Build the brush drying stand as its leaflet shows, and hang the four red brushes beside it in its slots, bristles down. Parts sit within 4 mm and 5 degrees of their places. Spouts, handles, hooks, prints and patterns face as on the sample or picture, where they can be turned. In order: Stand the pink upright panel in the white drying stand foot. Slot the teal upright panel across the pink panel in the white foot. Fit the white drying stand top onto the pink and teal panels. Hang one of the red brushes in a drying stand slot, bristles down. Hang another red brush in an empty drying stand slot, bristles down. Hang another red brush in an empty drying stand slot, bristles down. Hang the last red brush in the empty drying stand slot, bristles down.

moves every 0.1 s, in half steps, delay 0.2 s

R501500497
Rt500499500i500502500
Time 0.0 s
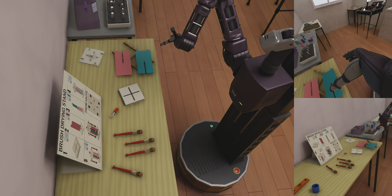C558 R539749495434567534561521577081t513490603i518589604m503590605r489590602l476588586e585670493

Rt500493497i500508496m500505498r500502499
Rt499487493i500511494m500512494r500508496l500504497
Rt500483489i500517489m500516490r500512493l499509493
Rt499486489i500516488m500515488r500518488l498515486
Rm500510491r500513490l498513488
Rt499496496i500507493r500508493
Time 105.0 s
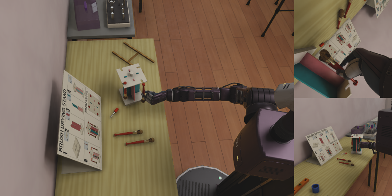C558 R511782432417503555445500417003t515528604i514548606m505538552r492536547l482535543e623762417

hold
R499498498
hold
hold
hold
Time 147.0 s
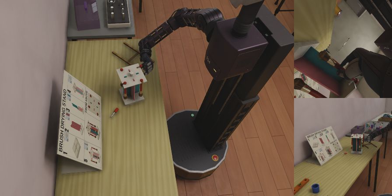C558 R505781463444500417583498444003t513527604i514548605m506538553r492535547l482535542e561746535

R491502492
R494504496
hold
hold
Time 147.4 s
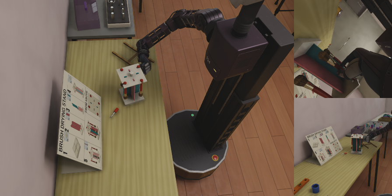C558 R503782462444500417583498444003t513527604i514548605m506538553r492535547l482535542e560747534

hold
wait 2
R499500496
hold
R501500497
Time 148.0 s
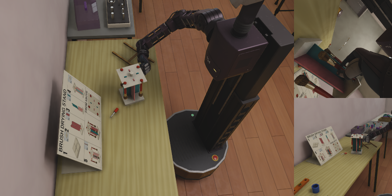C558 R502782462444500417583498444003t513527604i514548605m506538553r492535547l482535542e560747534

hold
hold
Rt502509497i501492497r500501500
Rt500503499i500497499r500501500
Rt500499500i500501500r500499500
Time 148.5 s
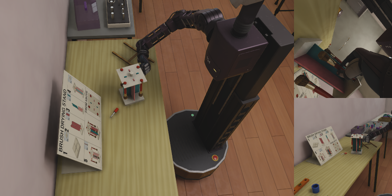C558 R502782462444500417583498444003t513527604i514548605m506538553r492535547l482535542e560747534

Rt500497500i500503500r500499500
Rt500495500i500505500
Rt499494500i499508500m500498503r500499503l500498502
Rt499498500i499506500m500499503l500498504
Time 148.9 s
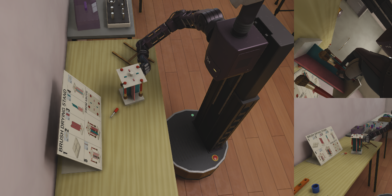C558 R502782462444500417583498444007t513525604i513550605m506538553r492535547l482535542e560747534

Rm500499506r500499506l500499503
Rm500500504l500500505
hold
Rm500500502r500500502
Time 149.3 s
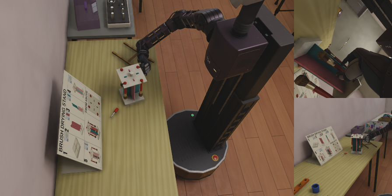C558 R502782462444500417583498444013t513522604i513557605m506536558r492534552l482533546e560747534

Rr500500502
Rm500500502
Rl501499501
Rm499500502
hold
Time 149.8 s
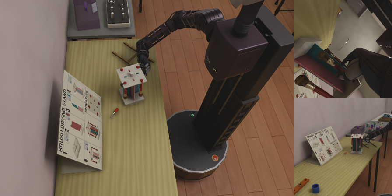C558 R502782462444500417583498444012t512522604i513557605m506536561r492534555l482533550e560747534

hold
R503500503
R510500511
R518500523
R524496534t500492500i500507500
